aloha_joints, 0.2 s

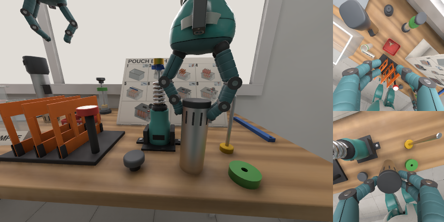R joints 130 63 -88 130 -74 77 29, 364 -97 121, 0 0 -100, -46 -89 0, 38, tips 0 -27 145, 12 28 146, -12 26 147. L joints 139 50 -98 38 -65 105 -51, 641 257 302, 0 -1 -100, 38 -93 1, 32, tips 0 25 146, 12 -24 147, -12 -24 146. Torso joints 391. Base. Camera 189 -16 165, 95 -17 -26, -17 -98 0
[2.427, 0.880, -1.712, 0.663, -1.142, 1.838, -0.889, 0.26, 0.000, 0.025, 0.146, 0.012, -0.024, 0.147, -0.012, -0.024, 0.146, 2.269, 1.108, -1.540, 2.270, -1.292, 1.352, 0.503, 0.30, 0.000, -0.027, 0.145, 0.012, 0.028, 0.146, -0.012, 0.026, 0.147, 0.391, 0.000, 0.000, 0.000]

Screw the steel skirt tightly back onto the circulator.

[2.427, 0.881, -1.712, 0.665, -1.142, 1.838, -0.888, 0.26, 0.000, 0.025, 0.145, 0.012, -0.025, 0.146, -0.012, -0.024, 0.146, 2.281, 1.115, -1.516, 2.263, -1.263, 1.374, 0.425, 0.18, 0.000, -0.002, 0.135, 0.012, 0.006, 0.140, -0.012, 0.005, 0.140, 0.391, 0.000, 0.000, 0.000]
